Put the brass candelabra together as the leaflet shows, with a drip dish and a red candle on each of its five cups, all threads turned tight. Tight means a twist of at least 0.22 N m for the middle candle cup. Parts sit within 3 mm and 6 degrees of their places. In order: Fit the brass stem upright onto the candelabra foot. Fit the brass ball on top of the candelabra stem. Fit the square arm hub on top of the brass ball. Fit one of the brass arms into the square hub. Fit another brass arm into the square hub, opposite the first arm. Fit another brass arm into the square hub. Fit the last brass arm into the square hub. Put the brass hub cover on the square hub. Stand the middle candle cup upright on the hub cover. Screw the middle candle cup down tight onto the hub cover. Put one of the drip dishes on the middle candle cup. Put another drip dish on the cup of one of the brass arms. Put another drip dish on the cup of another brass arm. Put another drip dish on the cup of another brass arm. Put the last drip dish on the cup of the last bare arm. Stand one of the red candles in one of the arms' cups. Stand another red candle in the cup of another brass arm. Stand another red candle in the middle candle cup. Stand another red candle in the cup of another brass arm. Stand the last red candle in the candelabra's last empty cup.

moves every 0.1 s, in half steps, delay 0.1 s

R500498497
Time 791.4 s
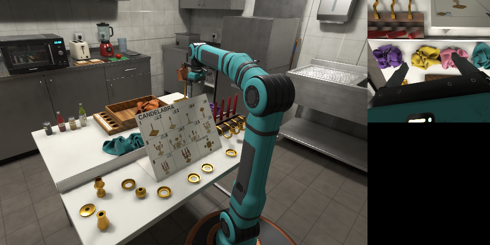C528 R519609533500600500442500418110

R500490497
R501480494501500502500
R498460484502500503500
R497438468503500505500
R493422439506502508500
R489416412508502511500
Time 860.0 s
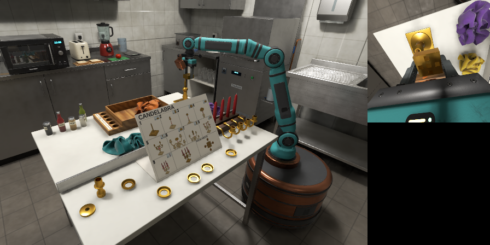C528 R509613634500600499563499423056

R479516535
R493512515
hold
hold
hold
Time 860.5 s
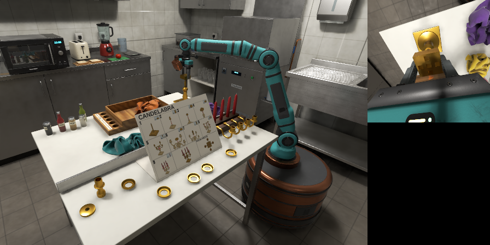C528 R505616641500600500564500423056

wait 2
R503498500
R504502501
R504504501
R504506501
R503508500
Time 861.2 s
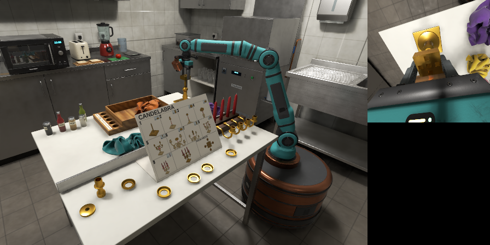C528 R505618641500600499564500423056

R503508500
R503510500
R502510501
R502510501
R502508501
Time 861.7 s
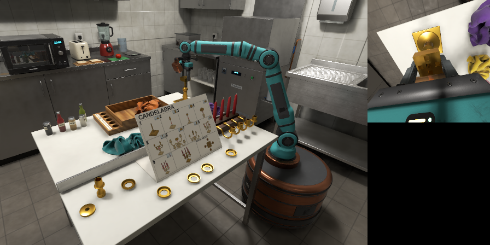C528 R505621641500600499564500423056

R504508501
R504508501
R503506500
hold
hold
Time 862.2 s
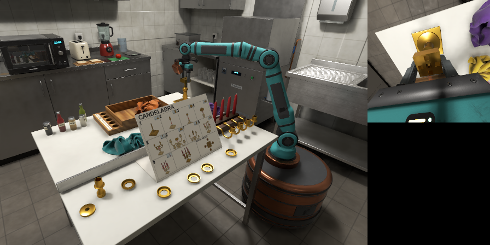C528 R505623641500600500564500423056

hold
R503508500
R503520500
R503536500
R503546500
R503540500
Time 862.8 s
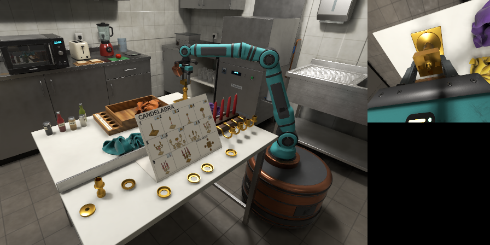C528 R505628641500600500564500423056

R503530500
R503514500
hold
R503498500
hold
hold
R503496500
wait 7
R503496500500500500522
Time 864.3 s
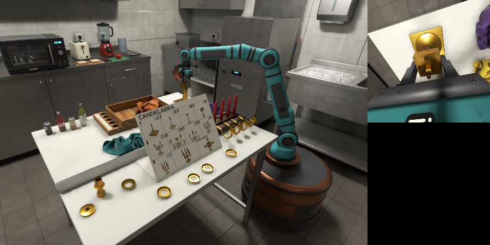C528 R505633641500600500564500423056

hold
hold
hold
R502496501
R502486501
R503472500
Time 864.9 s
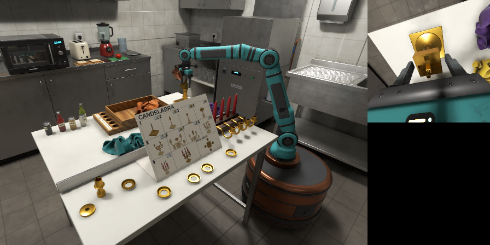C528 R505633641500600500564500423078

R507444498
R513418490
R524400473
R540400455
R560410430502500501500
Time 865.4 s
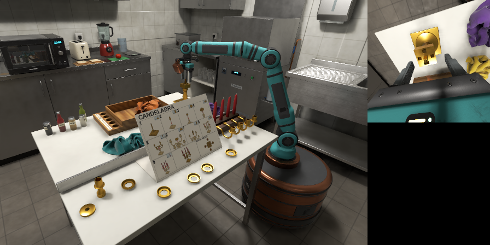C528 R507619638500600500564500423078

R577424410
R589440395
R594456389500500500468
R595472384500498500500
R597480383
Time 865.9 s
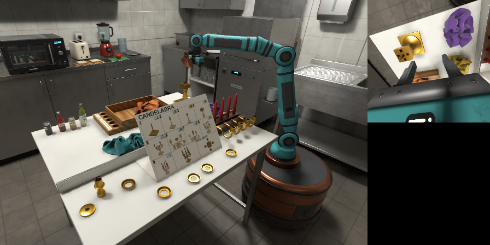C528 R524606618499600501564501423055

R598488381
R600494383
R599498382502498501500
R599502382
R599506382
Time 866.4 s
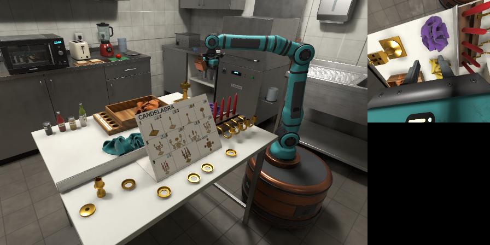C528 R544604593499600502565502424046

R600508383
R598512381499500502500
R598516381499498502500
R598520381
R597524383500498500500
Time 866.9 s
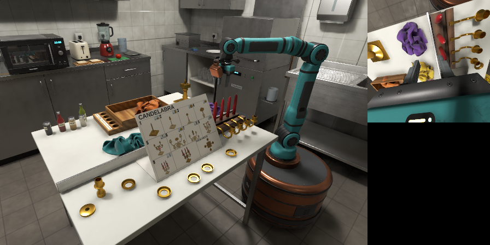C528 R564607568498600503565504424046

R598530384
R595538384
R593546387499500502500
R589558392
R584574401
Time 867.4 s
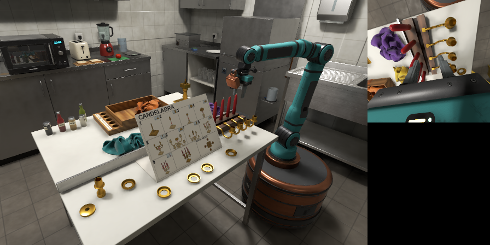C528 R584615543497600504566505425046

R573588413
R555594434500498500500
R537592455
R520576475
R511552488
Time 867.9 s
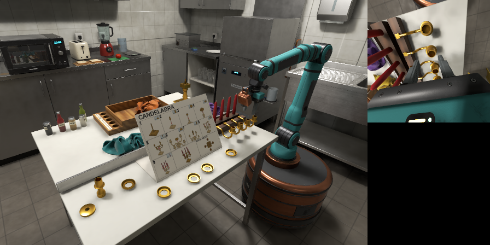C528 R596634528496600505566506425046

R505526497
R503510500
hold
hold
hold
R501510501
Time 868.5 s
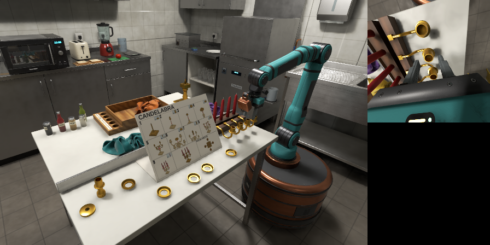C528 R597639527497600504566505425046

R501522501500502500500
R500536503
R500542503
R500540503
R502532501
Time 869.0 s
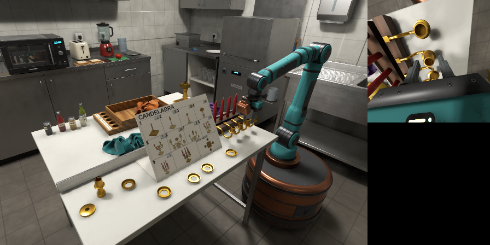C528 R596646528497600504566505425046

R503520503
hold
hold
R503498500
R503498500500500500460
R503498500500500500460
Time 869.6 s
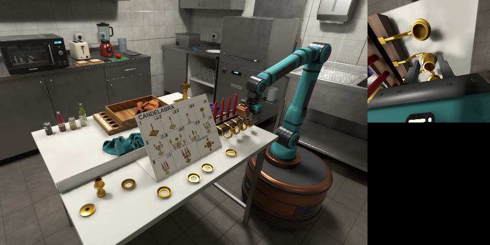C528 R596649528497600504566505425046

R503498500500500500462
hold
R503492500
R503480500
R503464500
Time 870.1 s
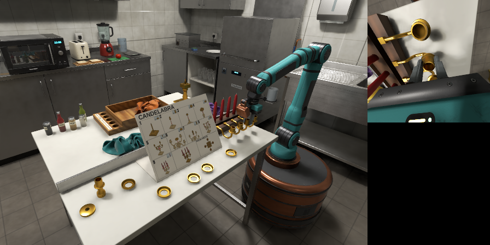C528 R597649528497600504566505425028

R503448500
R502444501
R502448501
R502462501
hold
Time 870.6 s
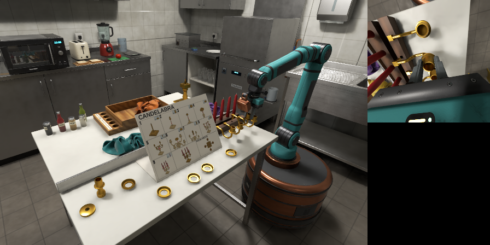C528 R597639528497600504566505425028

hold
hold
hold
R503484500500502500500
R502468501500504500500
R500438503500508500500
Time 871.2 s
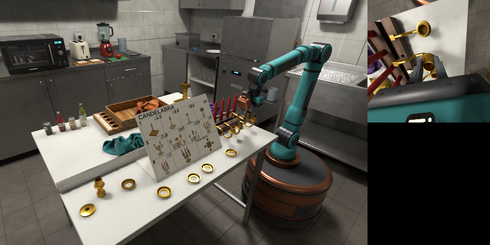C528 R596637528497600504565505424028

R495412506500512500500
R486384514500518500500
R474368523500524500500
R461366535500528500500
R446374545500532500500
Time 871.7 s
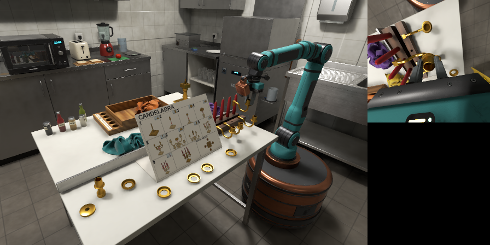C528 R593616531498600504556504417028

R432390558500536500500
R419406569500538500500
R407426578500542500500
R397442586500544500500
R387460593500546500500
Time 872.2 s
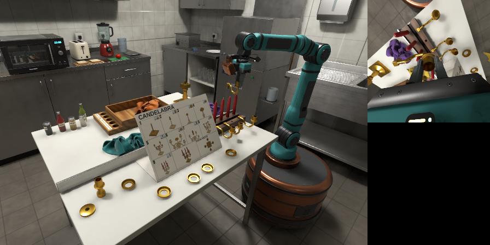C528 R577595544499600503531503405028

R382476597500548500500
R380490599500550502500
R380500600500552502500
R381508600500552502500
R381516601500552502500
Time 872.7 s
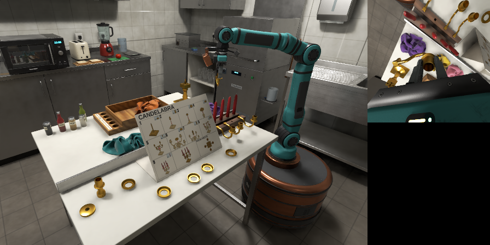C528 R552592564501600502495502400028

R380524601500552500500
R380526598500552500500
R380528599500550502500
R380528598501548502500
R382530598501546502500
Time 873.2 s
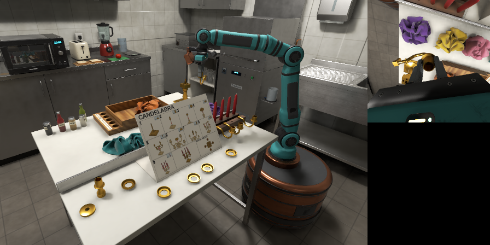C528 R526597585501600500459501409028

R381530599501544502500
R382532599501540502500
R382532596501538502500
R383532597500534503500
R386534594498530501500
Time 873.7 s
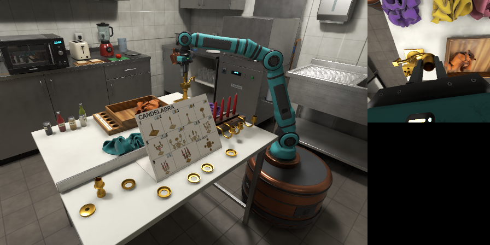C528 R501603605501600500433500425028

R400532583500524500500
R417530570500518500500
R447526546501510501500
R472522526
R491514511502502501500
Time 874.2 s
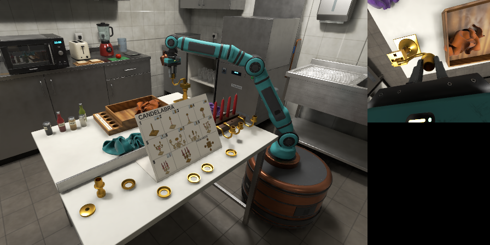C528 R482610620500600499423500436028

hold
hold
hold
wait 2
R504500498
R506502499
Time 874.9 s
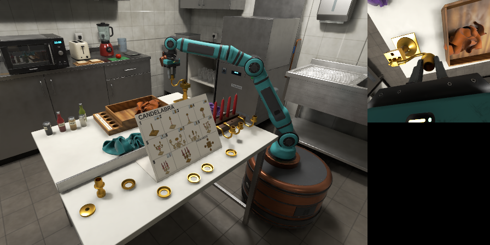C528 R481612621500600500423500436028

R506506499
R504506501
R503508500
R503508500
R503510500
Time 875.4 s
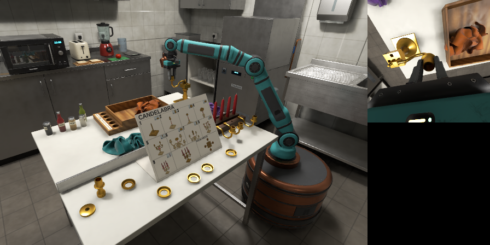C528 R481614621500600500423500436028

R503510500
R503510500
R503510500
R503508500
R503508500
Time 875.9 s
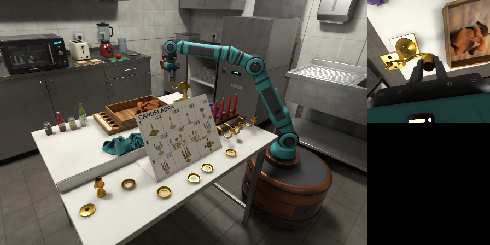C528 R481617621500600500423500436028

R502510501
R502510501
hold
R503502500
hold
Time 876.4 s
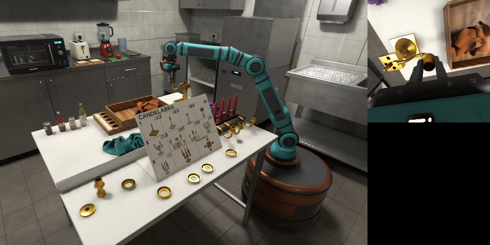C528 R481619621501600501423501436028

hold
hold
R503496500500500500500
hold
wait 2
R503496503500500500518
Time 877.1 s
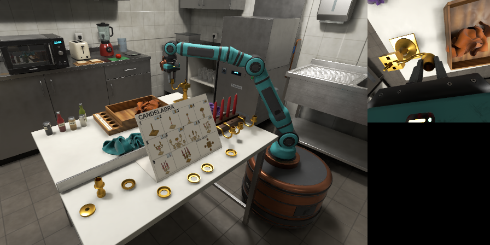C528 R481619620501600501423501436028

hold
hold
R503498500
R503494500
R503484500499500502500
R503470500
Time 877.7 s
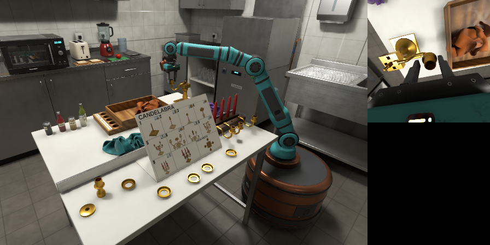C528 R481619621501600501423502436046

R507458498
R519456490499498502500
R544464474500494500500
R573474456500488500500
R600482438500480500500
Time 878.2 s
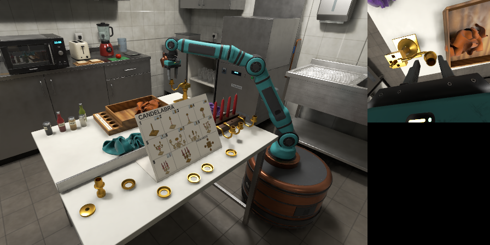C528 R484613619500600500424501435046

R617488427500472500500
R629490421500466500500
R634492419500462500500
R634494419502458499500
R634494418502456499500
